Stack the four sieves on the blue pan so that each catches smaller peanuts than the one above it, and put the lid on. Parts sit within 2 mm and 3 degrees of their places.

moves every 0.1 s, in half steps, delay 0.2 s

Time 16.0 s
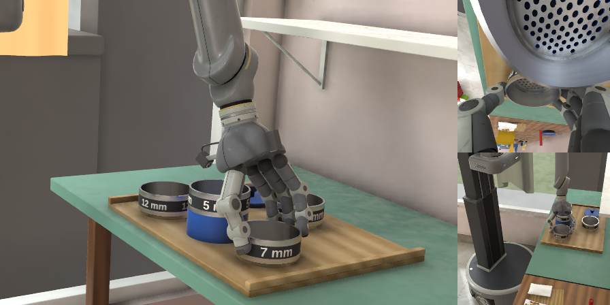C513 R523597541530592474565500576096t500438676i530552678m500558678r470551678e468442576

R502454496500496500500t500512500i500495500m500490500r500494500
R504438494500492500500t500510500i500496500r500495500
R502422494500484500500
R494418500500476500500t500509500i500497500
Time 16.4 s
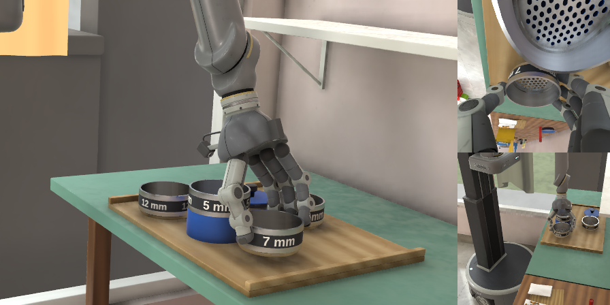C513 R523591541530592474564500577097t500438676i530552678m500558678r470551678e463439578

R486426512500474500500r500496500
R475444527500474500500m500491500
R461466545500472500500
R453482557500470500500t500509500
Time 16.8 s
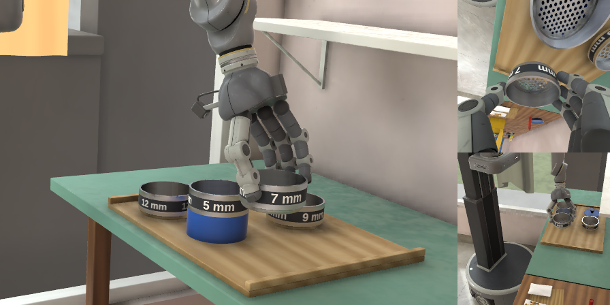C513 R522574541534592480550500586097t500437676i530552678m500557678r470551678e460420567

R447496563500470502500
R446504565500472502500e490488494
R451508561500478500500e492496502
R463508549500486500500e490500512
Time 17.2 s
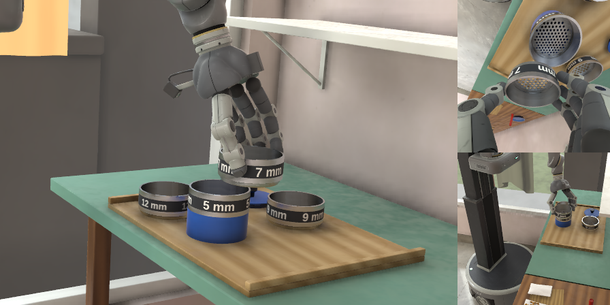C513 R512569553538592488530500596097t500437676i530552678m500557678r470551678e456411561

R473506533e488504516
R482504520e488502514
R492502508t500508501e494502506
R498500502
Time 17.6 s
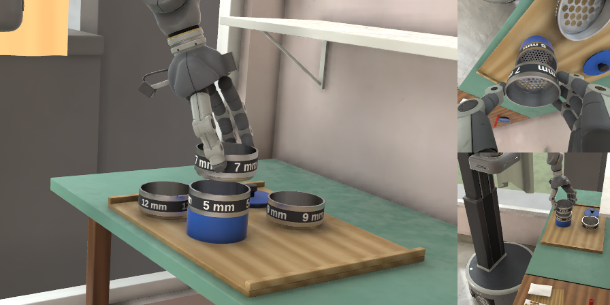C513 R503570564539592492518501598097t500437676i530552678m500557678r470551678e454411563

Ri500498500
Rt500509500
R500502500
R498512500
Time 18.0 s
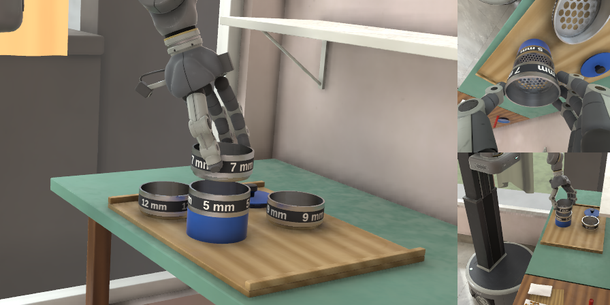C513 R502571565538592492518500598097t500436676i530552678m500557678r470551678e453411564

R498520500502498500500
R500520502
R500518500
R498514500
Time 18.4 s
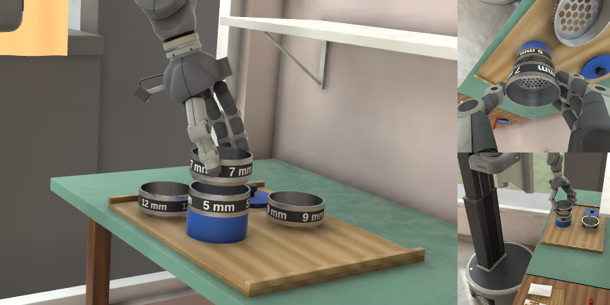C513 R502573566538592493518500598097t500437676i530552678m500557678r470551678e456413563

R500512500
R502512500
R500510500
R498506500
